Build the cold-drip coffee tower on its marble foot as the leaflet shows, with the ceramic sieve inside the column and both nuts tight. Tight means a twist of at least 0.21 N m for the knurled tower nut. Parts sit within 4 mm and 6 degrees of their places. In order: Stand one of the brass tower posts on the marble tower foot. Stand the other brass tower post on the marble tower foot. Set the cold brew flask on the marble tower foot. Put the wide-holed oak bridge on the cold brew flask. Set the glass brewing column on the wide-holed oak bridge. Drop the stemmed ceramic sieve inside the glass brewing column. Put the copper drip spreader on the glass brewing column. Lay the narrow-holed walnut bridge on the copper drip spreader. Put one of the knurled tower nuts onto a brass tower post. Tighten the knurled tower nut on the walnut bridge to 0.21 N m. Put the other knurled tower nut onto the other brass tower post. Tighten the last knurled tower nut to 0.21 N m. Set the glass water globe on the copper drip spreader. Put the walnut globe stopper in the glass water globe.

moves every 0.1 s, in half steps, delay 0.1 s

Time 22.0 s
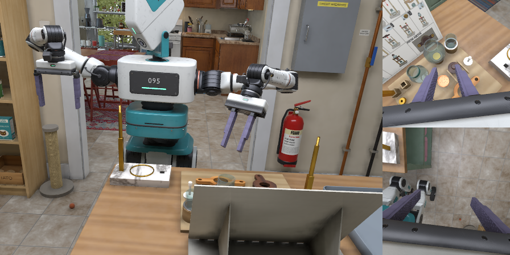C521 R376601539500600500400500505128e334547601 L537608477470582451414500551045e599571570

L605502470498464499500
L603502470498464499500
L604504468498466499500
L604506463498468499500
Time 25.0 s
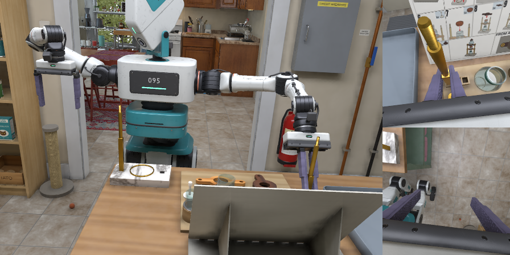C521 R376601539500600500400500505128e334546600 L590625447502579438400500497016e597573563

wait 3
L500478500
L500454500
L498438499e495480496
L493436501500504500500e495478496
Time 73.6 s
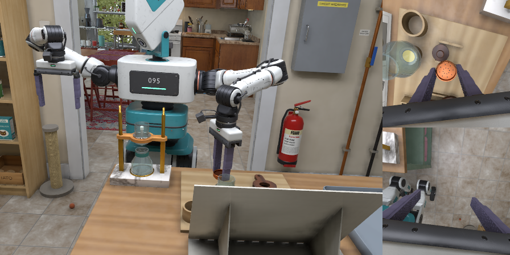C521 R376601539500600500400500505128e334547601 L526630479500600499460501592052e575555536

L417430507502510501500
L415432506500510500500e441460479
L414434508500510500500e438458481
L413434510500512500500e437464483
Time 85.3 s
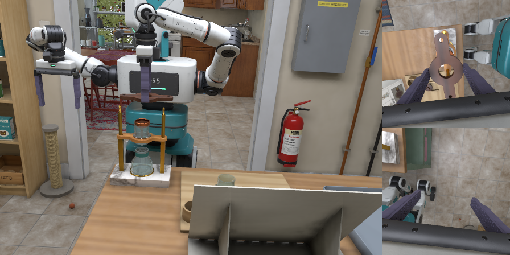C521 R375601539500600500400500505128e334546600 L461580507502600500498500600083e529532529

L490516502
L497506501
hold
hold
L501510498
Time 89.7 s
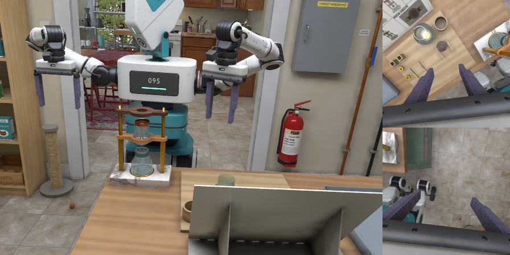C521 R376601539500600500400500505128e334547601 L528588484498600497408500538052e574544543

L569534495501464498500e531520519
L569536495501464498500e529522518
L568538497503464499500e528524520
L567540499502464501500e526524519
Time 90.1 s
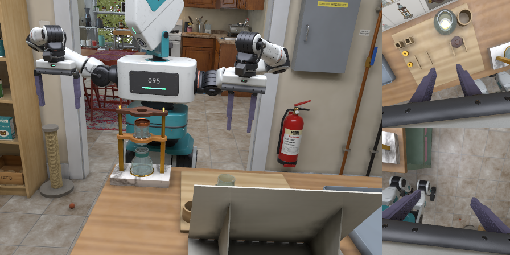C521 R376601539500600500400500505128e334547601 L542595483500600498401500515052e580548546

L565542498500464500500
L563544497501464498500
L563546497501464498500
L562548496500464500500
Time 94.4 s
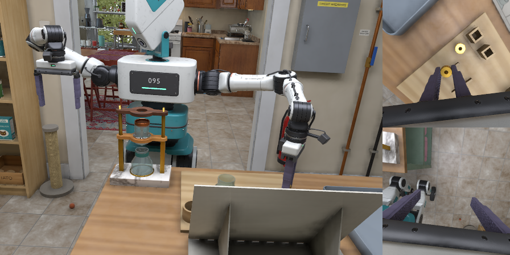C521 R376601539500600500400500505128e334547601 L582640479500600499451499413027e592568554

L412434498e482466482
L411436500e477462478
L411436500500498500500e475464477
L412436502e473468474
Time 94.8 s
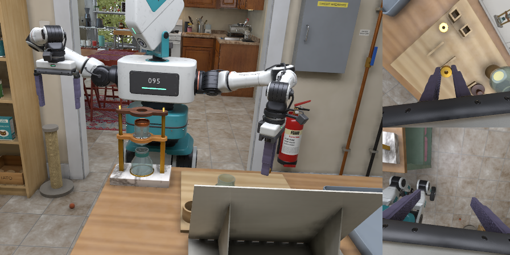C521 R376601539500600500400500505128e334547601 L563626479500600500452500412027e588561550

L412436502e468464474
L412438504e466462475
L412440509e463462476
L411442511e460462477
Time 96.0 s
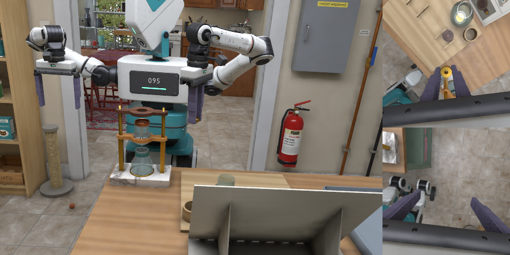C521 R376601539500600500400500505128e334546601 L502589488501600500453500412027e558537535

L401472530e434474490
L399476531e428476492
L399480531e423478494
L399484531e422482496
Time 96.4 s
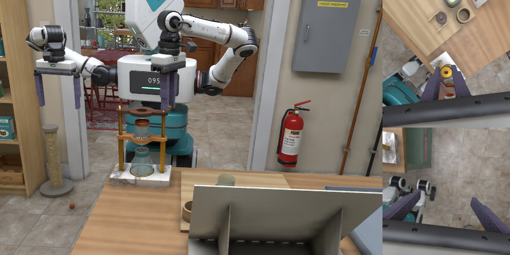C521 R376601539500600500400500505128e334546600 L480582495501600500452500412027e542531533

L399486531e419486499
L398490533e415492502
L398496533499502502500e413496505
L403502531e417500507
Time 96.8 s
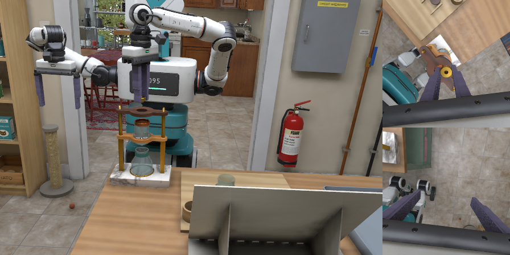C521 R376601539500600500400500505128e334547600 L457579502501600500452500412027e524527533

L430510522499504502500e441504503
L459520511e468506498
L482516505
hold
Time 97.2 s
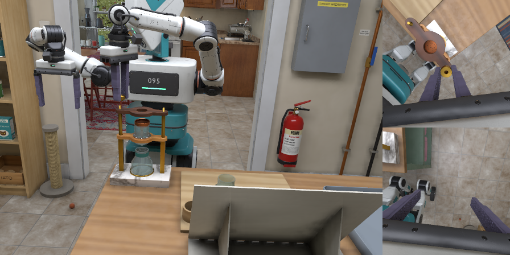C521 R376601539500600500400500505128e334547601 L441581508500600499450500413027e510528534

hold
hold
L500510500
L500522500503500499500
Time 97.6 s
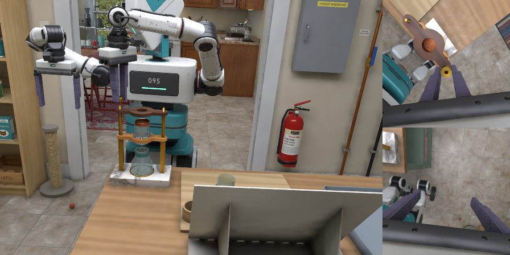C521 R376601539500600500400500505128e334547601 L441582508500600499450499413027e510528534

L501528498
L501526498500500500500
L500514500
hold
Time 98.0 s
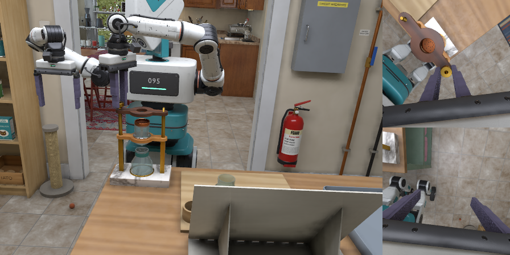C521 R376601539500600500400500505128e334547601 L441587508500600500450500413027e511530532

hold
L500504500500546500500
L500504500500594500500e503516484
L500504500500608500500
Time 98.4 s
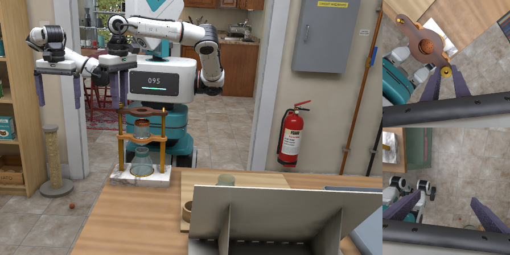C521 R376601539500600500400500505128e334547601 L441588508500600500439500421027e511531531

L500504500500610500500
L500504500500610500500e499522484
L498504499500610500500
L500504500500610500500
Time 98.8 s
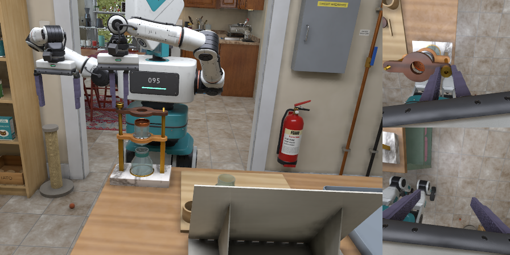C521 R376601539500600500400500505128e334547601 L441588508500600500400500492027e511535527

L500504500500610500500e498520486
L500502500500612500500
L500502500500612500500
L500502500500610500500e497514492
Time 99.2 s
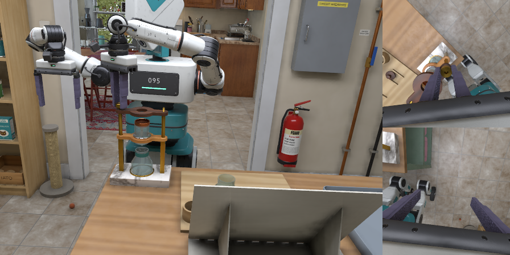C521 R376601539500600500400500505128e334547601 L440588508500600500427500568027e511540524

L500502500500610500500e499498502
L500502500500610500500
L500502500500610500500e498502499
L500502500500610500500e499496502
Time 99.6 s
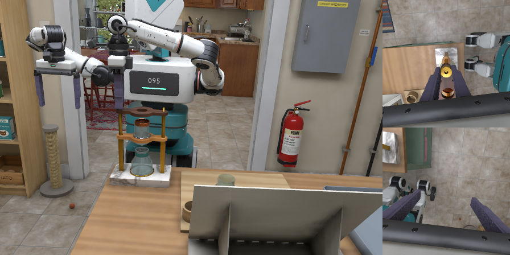C521 R376601539500600500400500505128e334547601 L440588508500600500513500599027e511542523

L500502500500608500500e500500500
L500502500500608500500e499498502
L500502500500610500500e498502499
L500502500500610500500e500498500
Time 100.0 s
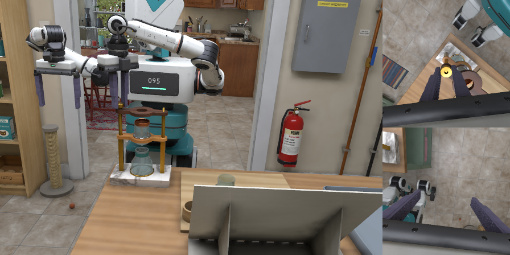C521 R376601539500600500400500505128e334547601 L440588508500600500582500557027e511542523

L500502500500608500500e500498500
L500502500500608500500e502498501
L500502500500610500500e500500500
L500502500500610500500
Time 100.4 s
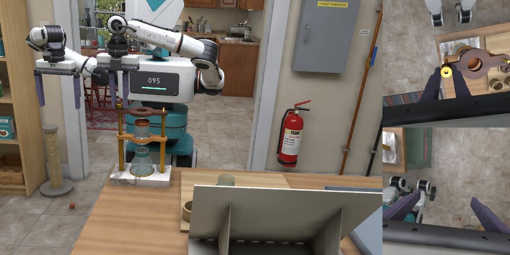C521 R376601539500600500400500505128e334547601 L440588508500600500599500487027e511542523

L500502500500600500510e499514493
L500502500500562500509
L500502500500522500500
hold
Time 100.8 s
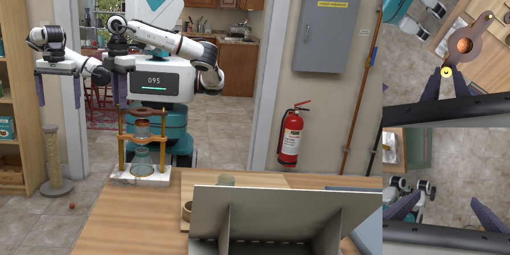C521 R376601539500600500400500505128e334546600 L440588508500600500569500428027e510544522

hold
hold
L500500500500492500500
L500500500500454500500
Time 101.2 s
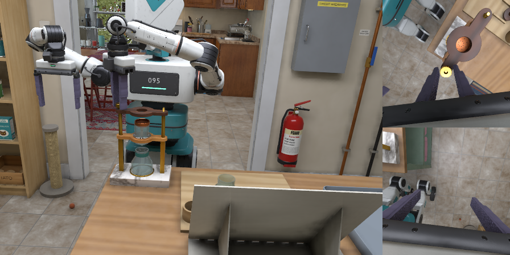C521 R376601539500600500400500505128e334547600 L440588508500600500568500426036e510544522

L500498500500412500500e504484511
L500498500500394500500
L500500500500390500500e504480511
L500500500500390500500
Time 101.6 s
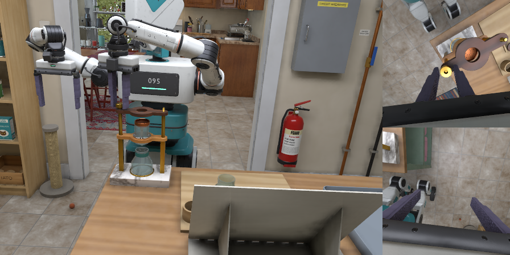C521 R376601539500600500400500505128e334547601 L440588508500600500596500473036e511541524

L500500500500392500500e500478513
L500500500500392500500
L500500500501392498500e499478515
L500500500501392498500
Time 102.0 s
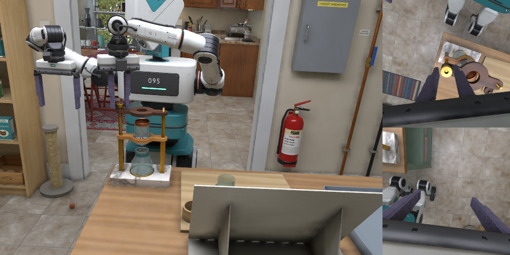C521 R376601539500600500400500505128e334547601 L440588508500600500584500554036e512537526

L500500500498392499500e499478517
L500500500500392500500
L500498500500390500500e497476521
L500500500500390500500
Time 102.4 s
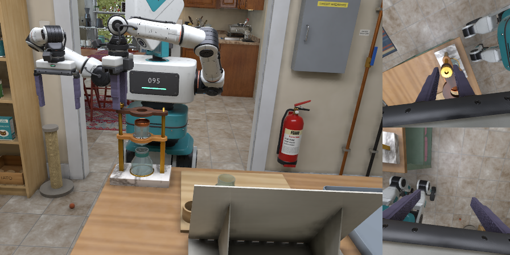C521 R376601539500600500400500505128e334547601 L440588508500600500517500599036e511532530

L499500502500392500500e493476523
L500500500500392500500
L500498500500392500500e491478523
L500500500500392500500e496488513
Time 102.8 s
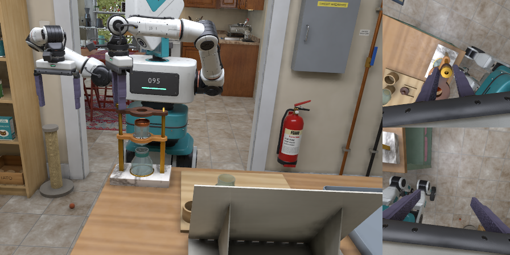C521 R376601539500600500400500505128e334547601 L440588508500600500438500578036e510527535

L500500500500400500500
L500502500500438500500e501502498
L500500500500478500500
hold
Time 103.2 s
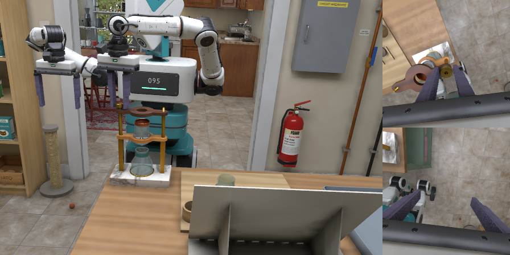C521 R376601539500600500400500505128e334547601 L440588508500600500402500522036e509525537

hold
L500500500500456500500e501502498
L500500500500408500500
L500500500500392500500e499498502
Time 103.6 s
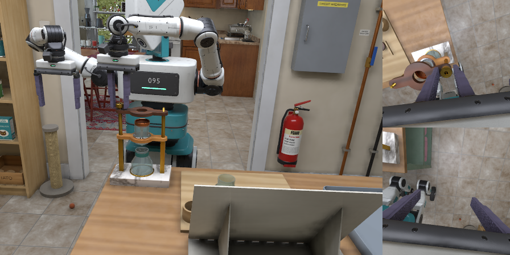C521 R376601539500600500400500505128e334547601 L440588508500600500400500506036e510526537

L500500500500392500500e503504495
L500500500500392500500
L500500500500398500500e500500500
L500500500500436500500
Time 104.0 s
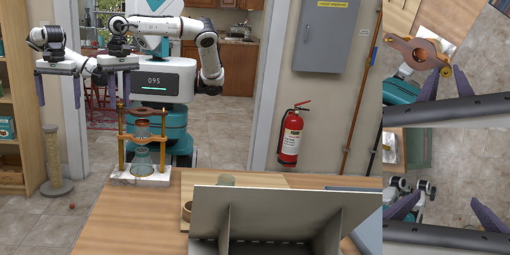C521 R376601539500600500400500505128e334547601 L441588508500600500428500431036e509525537

L501500498
hold
L499500502500500500480
hold
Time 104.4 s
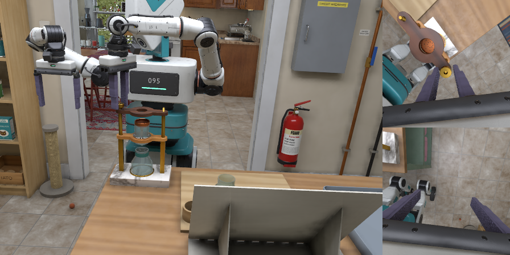C521 R376601539500600500400500505128e334547601 L440588508500600500450500413036e509525537

L500500500
hold
hold
hold
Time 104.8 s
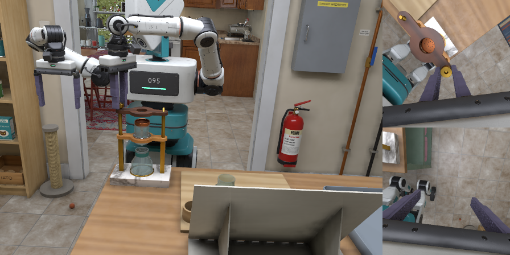C521 R376601539500600500400500505128e334547601 L440588508500600500451500413027e509525537

L500500500500504500500
L500502500500518500500
L500502500500536500500
L500502500500568500500
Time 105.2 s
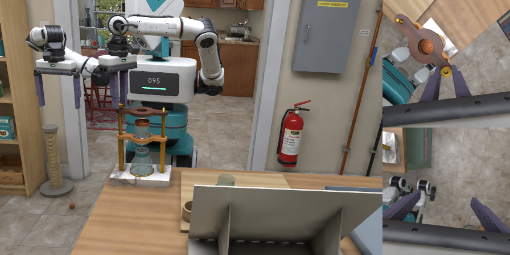C521 R376601539500600500400500505128e334547601 L440588508500600500439500421027e510526536

L500502500500596500500e507518481
L501502498500606500500
L501502498500608500500
L500502500500608500500e505522480
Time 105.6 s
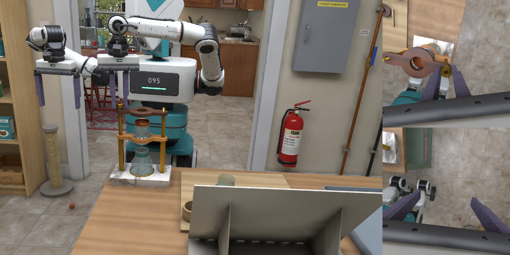C521 R376601539500600500400500505128e334547601 L440588508500600500403500476027e511530532

L500502500500608500500
L500502500500610500500e501522483
L500502500502610501500
L500502500500608500500e498520486
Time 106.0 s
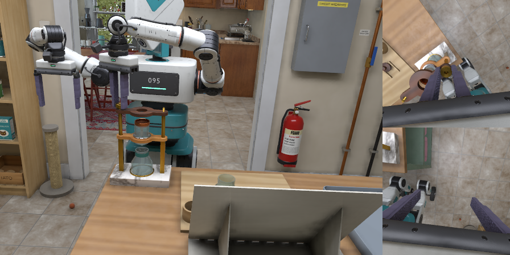C521 R376601539500600500400500505128e334547601 L440588508500600500418500557027e511535528

L500502500500608500500
L500502500500610500500e497520488
L500502500500610500500
L500502500500608500500
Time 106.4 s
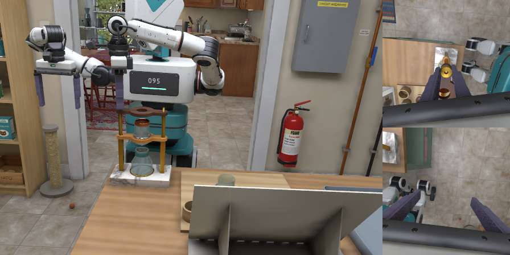C521 R376601539500600500400500505128e334547601 L441588508500600500487500599027e511539525

L500502500500608500500e497512492
L500502500500608500500e499496502
L500502500500610500500
L500502500500610500500e499498502
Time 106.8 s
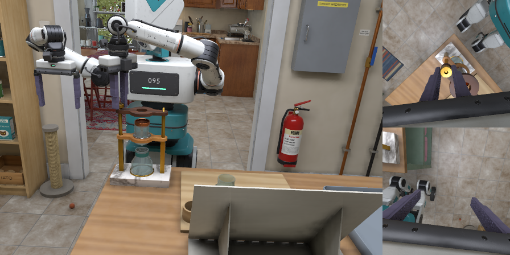C521 R376601539500600500400500505128e334547601 L440588508500600500564500577027e511542523

L500502500500608500500e499494502
L500502500500608500500e499504497
L500502500500610500500e498500499
L500502500500610500500
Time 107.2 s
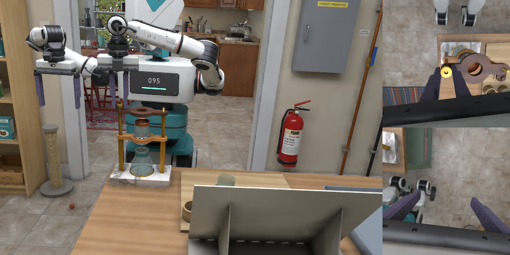C521 R376601539500600500400500505128e334547601 L440588508500600500600500493027e511542523

L500502500500608500500e499498502
L500500500500608500500e498494504
L500500500500602500510
L501500498500562500509
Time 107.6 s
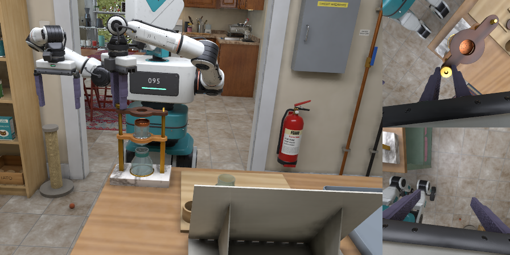C521 R376601539500600500400500505128e334547601 L440588508500600500570500429027e511542523

L501500498500520500500
hold
L499500502500492500500
L500500500500454500500e502488505
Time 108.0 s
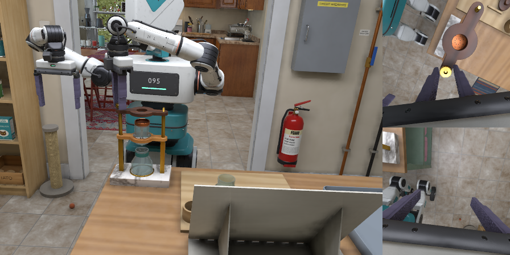C521 R376601539500600500400500505128e334547601 L441588508500600500557500418036e511544522

L500500500500412500500
L500500500500394500500e503478512
L500500500500392500500
L500498500500392500500e500478513
